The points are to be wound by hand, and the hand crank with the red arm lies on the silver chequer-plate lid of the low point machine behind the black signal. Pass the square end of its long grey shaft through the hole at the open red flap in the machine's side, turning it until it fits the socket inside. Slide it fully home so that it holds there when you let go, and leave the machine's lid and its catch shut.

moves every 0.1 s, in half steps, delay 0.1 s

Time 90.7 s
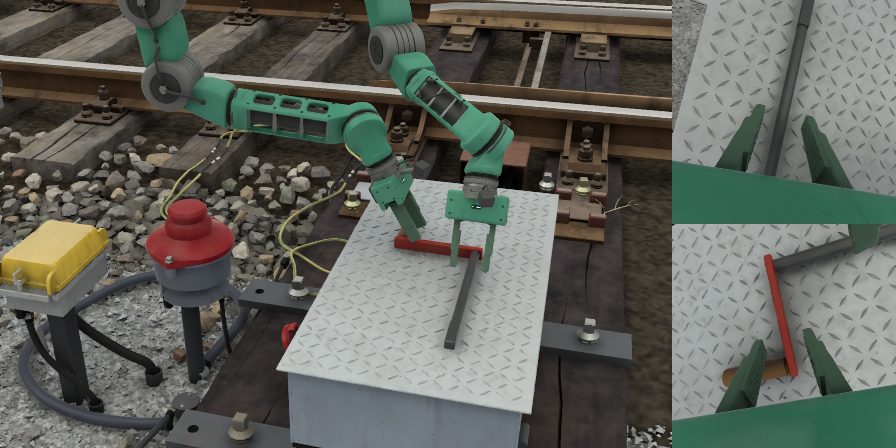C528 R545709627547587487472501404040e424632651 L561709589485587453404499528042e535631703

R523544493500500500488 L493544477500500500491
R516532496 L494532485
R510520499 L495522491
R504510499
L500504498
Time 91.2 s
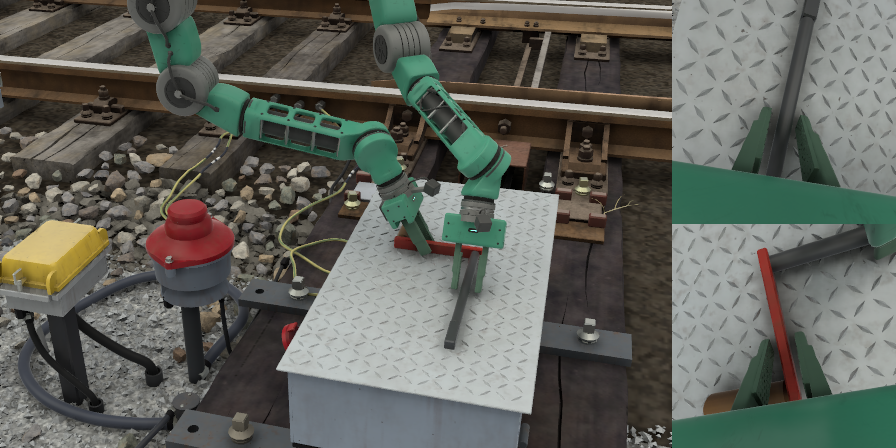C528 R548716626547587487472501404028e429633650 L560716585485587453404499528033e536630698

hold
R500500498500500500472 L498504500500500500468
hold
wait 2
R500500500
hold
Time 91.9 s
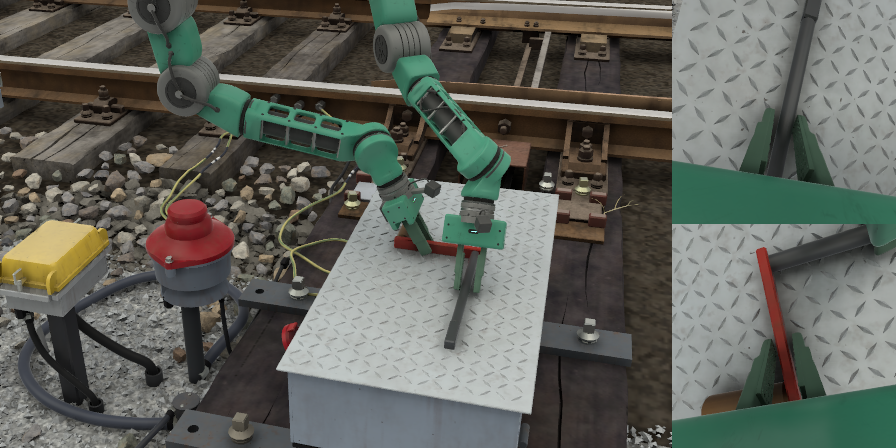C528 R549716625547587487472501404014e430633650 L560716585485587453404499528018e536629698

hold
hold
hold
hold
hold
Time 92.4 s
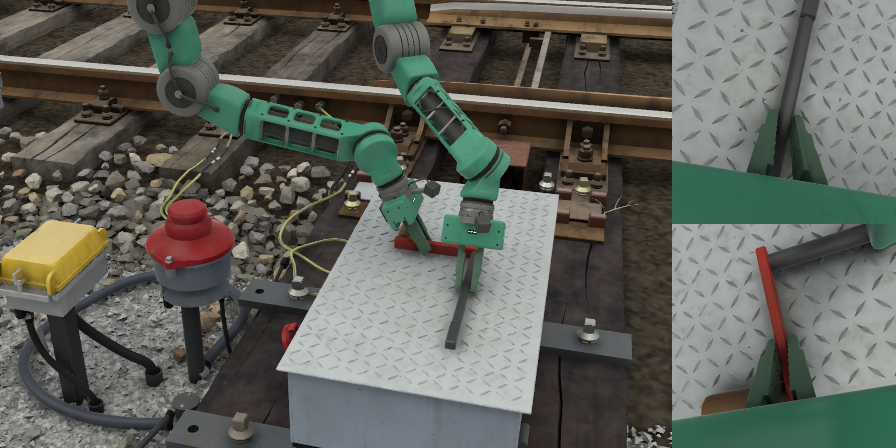C528 R548716625547587487472501404012e430633650 L560716585485587453404499528018e536629698

hold
R500488502 L500486502
R496474503500498500500 L498472502500498500500
R484448504500494500500 L495446507500494500500
R470430504500488500500 L489428510500488500500
R449430508500478498500 L479428519500478500500
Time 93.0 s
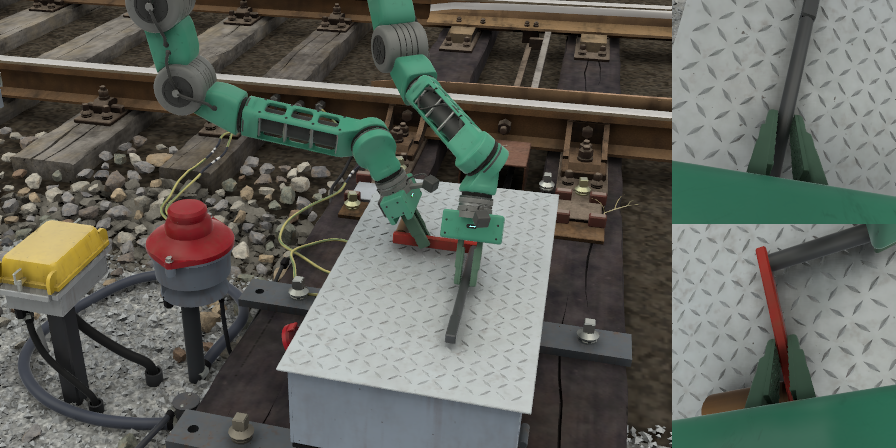C528 R547712626547587488474501403011e427633651 L559712586486587453404499526018e535631701

R429442513500472500500 L470442529500472500500
R420456518500470500500 L463456536498470500500
R426468517500472500500 L465468536498472500500
R449480510500478500500 L477480526498478500500
R470488502500486500500 L490486514498486500500
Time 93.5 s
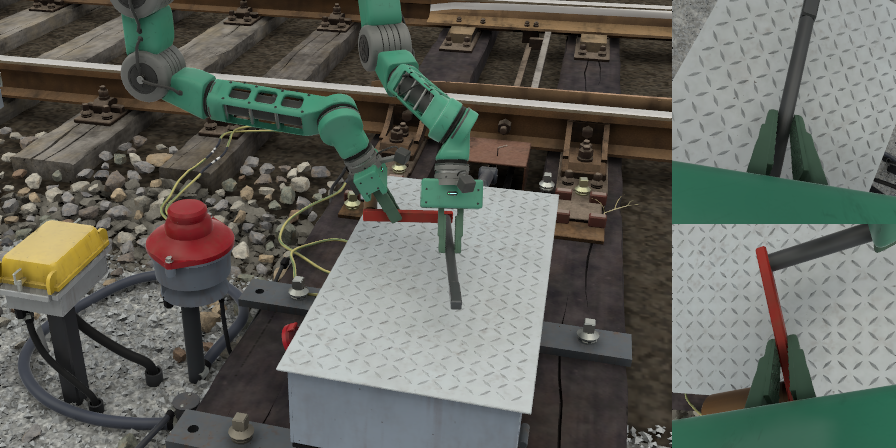C528 R531700630549587499496501400011e411627657 L552700593497587451400499504018e528634714

R490492498 L499492504
hold
R500496498502500500500
R498498500
hold
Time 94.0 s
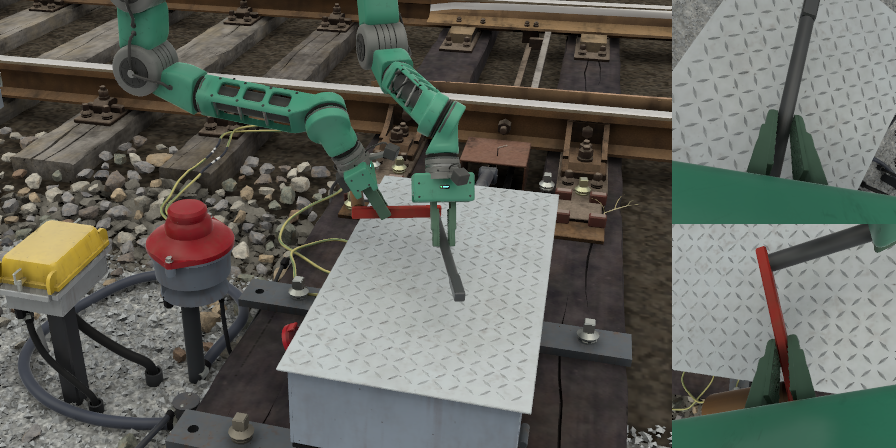C528 R527698630549587502503500400011e408626659 L550698595501587451400499497018e527634718

hold
B500497500
R500496498 B499491500
B498482500
B497471501
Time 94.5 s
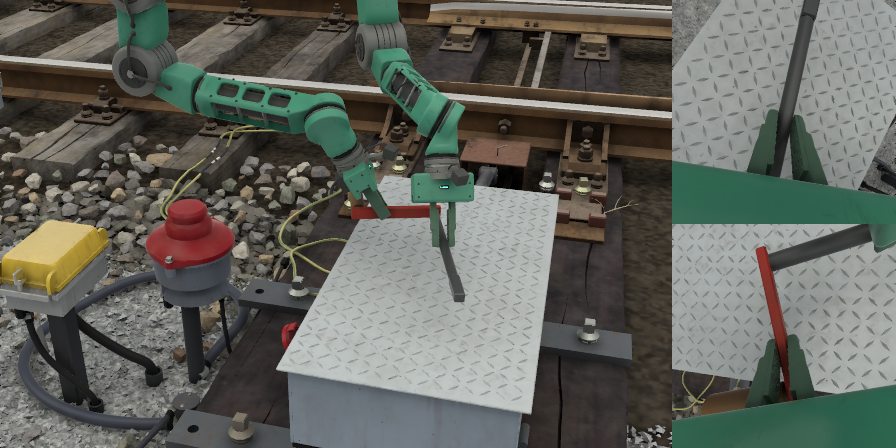C528 R526698629549587502503501400011e405626657 L549698595501587451400499497018e524634716

B497461501
B497453501
B496446501
B495441501
B494435501
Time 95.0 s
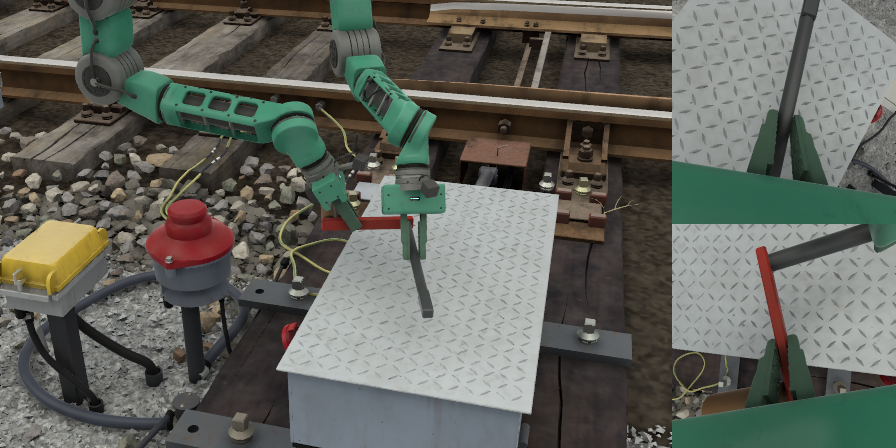C528 R508698615549587502504501400011e386626641 L531698580501587451400499497018e504634700

L495498497 B494432501
B494430501
B495430501
B495429501
B495432501
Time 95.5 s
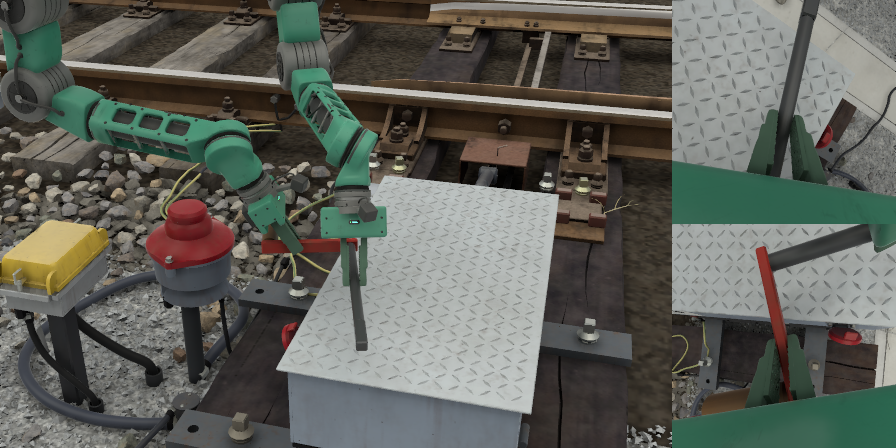C528 R482699595549587502504501400011e363626622 L505699560501587451400499496018e481634682

B494436501
B495440501
B496447501
B496454501
B497463501
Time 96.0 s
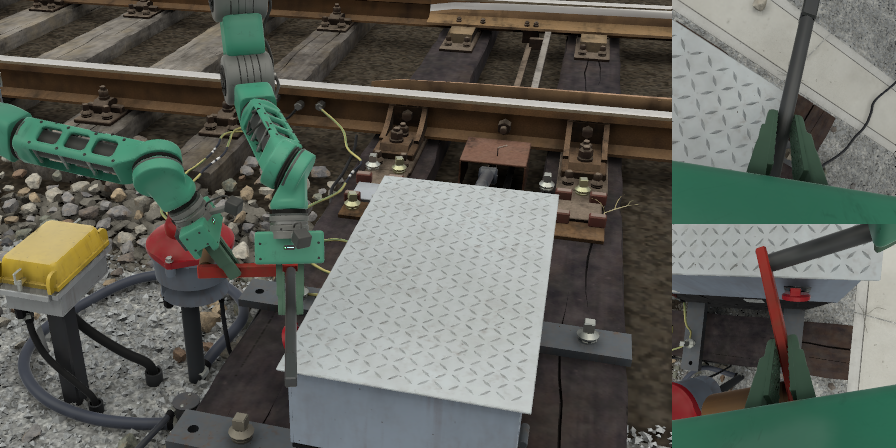C528 R454699572549587503504501400011e334626599 L478699538501587451400499496018e452634659

B498472500
B499482500
B499491500
hold
hold
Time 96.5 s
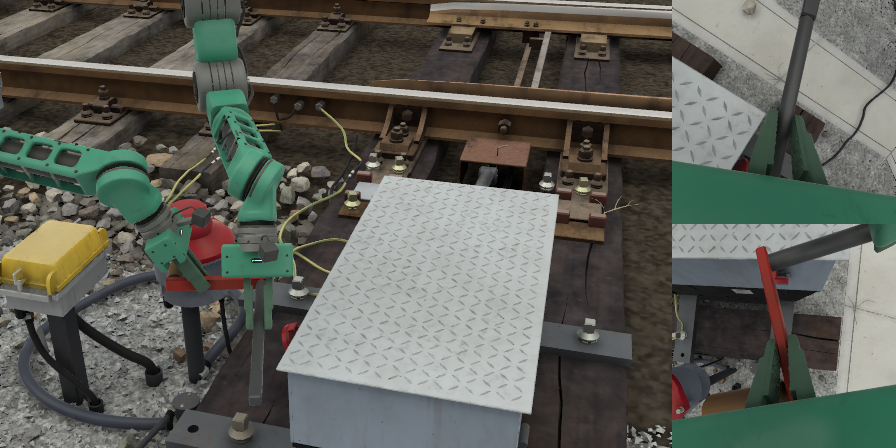C528 R446698565549587503504501400011e327626593 L469698531501587451400499496018e445634653

hold
hold
hold
R486498500500496500500 L493498505500496500500
R473500506500488500500 L486500516500488500500
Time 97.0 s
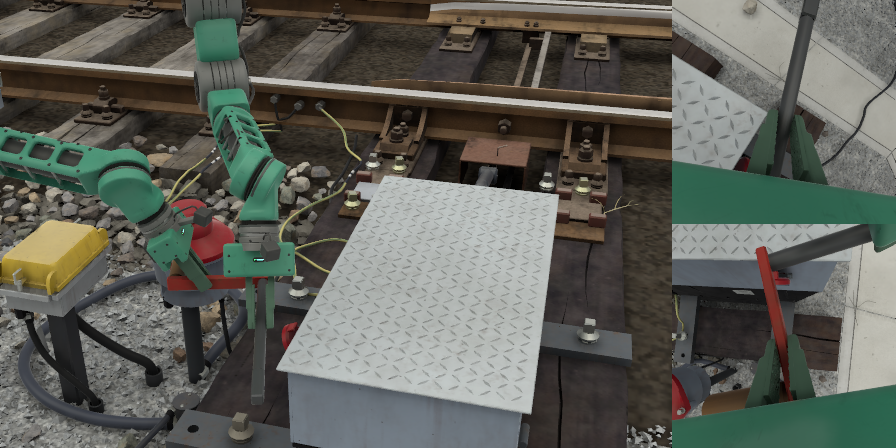C528 R446698566549587503504501400011e327626593 L470698531501587451400499496018e445634653

R445506512500478500500 L470504533500478500500
R419510516500470500500 L454508545500470500500
R403514516498464500500 L443512555498464500500
R399516515498460500500 L438514560498460498500
R401518513498458500500 L441516563500460500500
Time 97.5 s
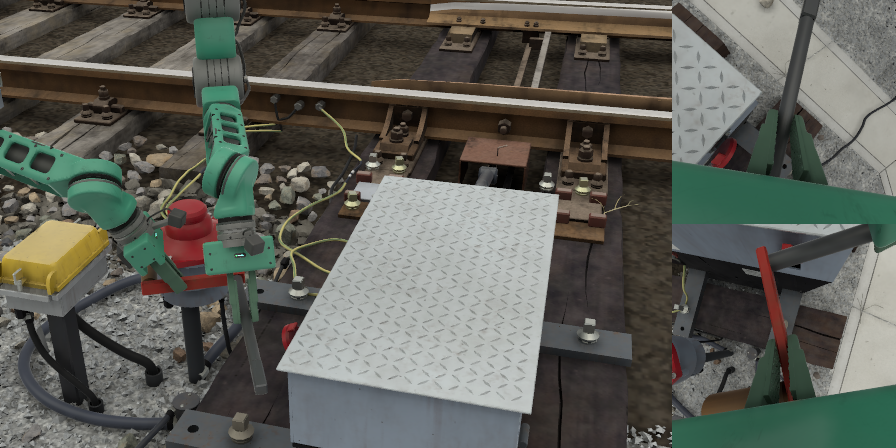C528 R432701568548587512524500403011e320621602 L462700539512587452403500476018e442635663

R405520512498458500500 L441518565500460500500
R408524510498458500500 L439520568500460500500
R408528510498458500500 L438526570500460500500
R412532509498458500500 L436530570500460500500
R416538508498456500500 L436536572500460500500
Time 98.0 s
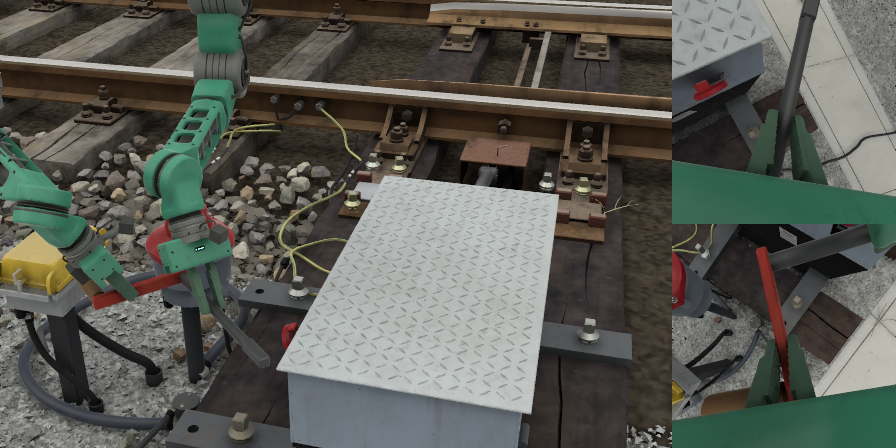C528 R407707572542586530560499420011e327617622 L446706557530586459420500440018e444635674

R420546508496458501500 L436542572500460500500
R424552507496458501500 L434550572500460500500
R430566506496460503500 L434564570500462500500
R438576505498462502500 L439574566502466500500
R452590503498468502500 L449586554502472502500
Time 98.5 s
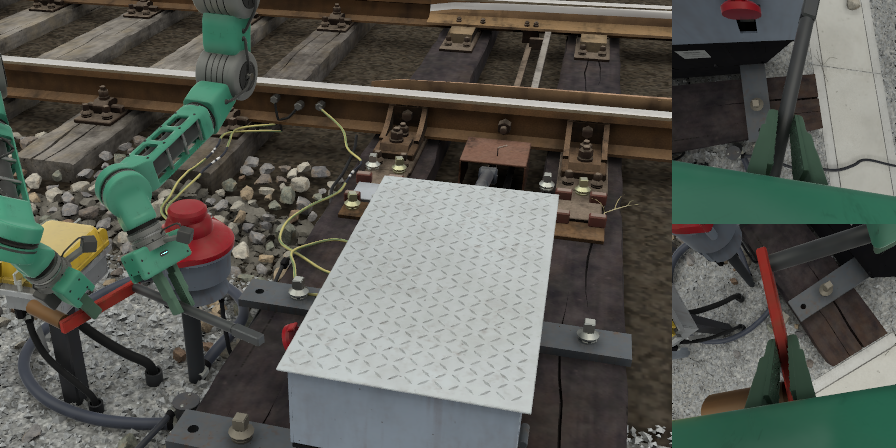C528 R389720575530586541584497446011e341621625 L431719574544585472446500416018e445635670

R462600500498474500500 L458598545500476502500
R475608498496476501500 L471606537500480500500
R491606495496480501500 L484604531500482500500
R522586487496484503500 L517584518500486502500
R551558478496488503500 L546558499500492502500
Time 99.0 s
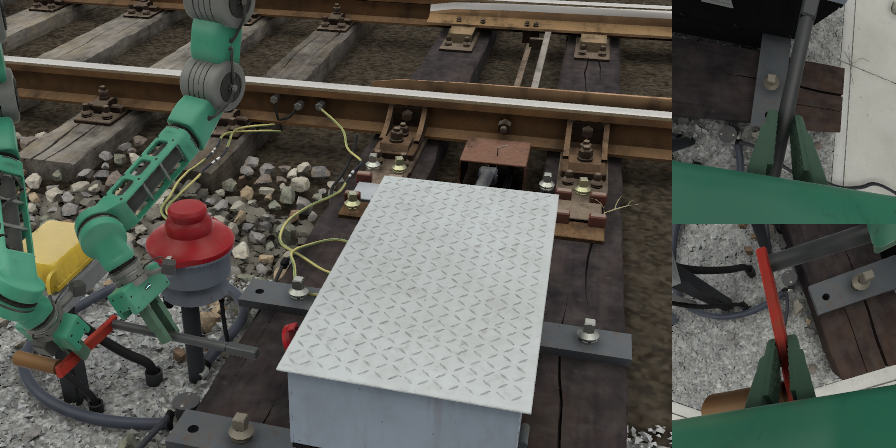C528 R383743576521586546593496464011e346628615 L424741583549585481464500407018e439636660

R573526471 L569528486500496502500
R575508471 L572508479
R561496477 L560496481
R544496483 L543494488502504500500
R527494488 L527494490
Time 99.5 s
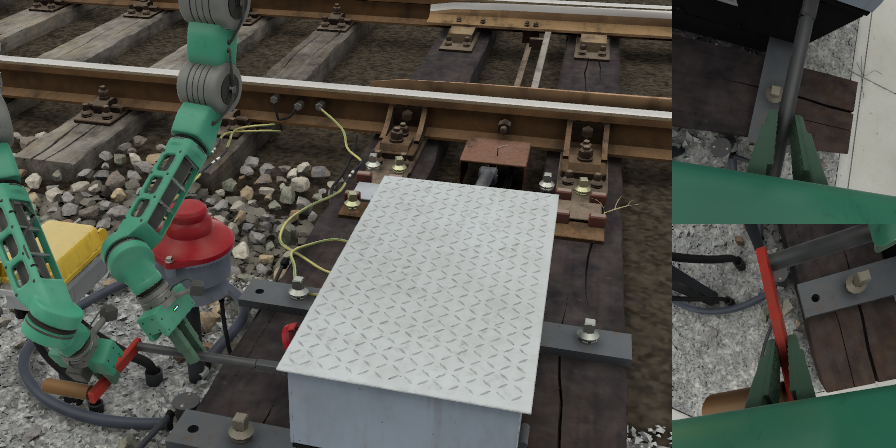C528 R397751571518586547595496470011e345633600 L437749582550585484469500405018e439636658

R517496489 L517496493
R511496492
hold
hold
hold
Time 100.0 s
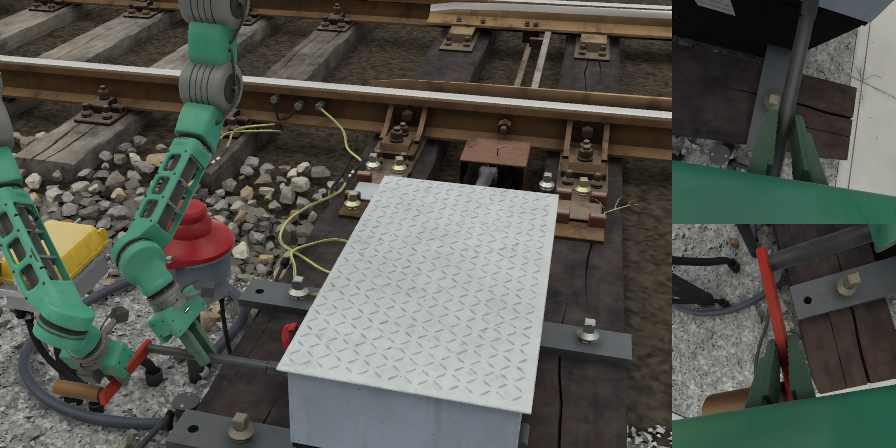C528 R401751570518586547595496470011e346634597 L441749580550585484469500405018e439636659

hold
R513494492498502502500 L514496496500504502500
R527494492 L525496494500506502500
R541494488496502503500 L539496490
R546494485 L545496487
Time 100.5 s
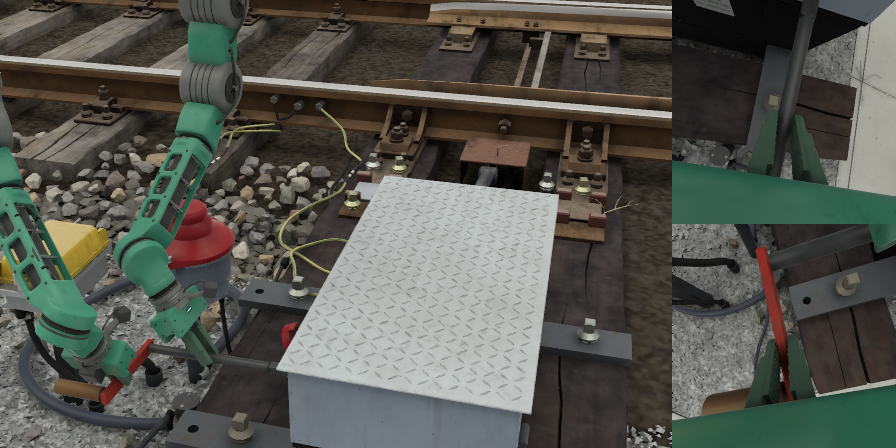C528 R404751570518587547595497469011e347634595 L444749580549585483468500405018e440637660

R542494484 L542496486
R536496483 L534494487
R528496486 L527494490
R523496491 L521496495
R515498494 L514498498
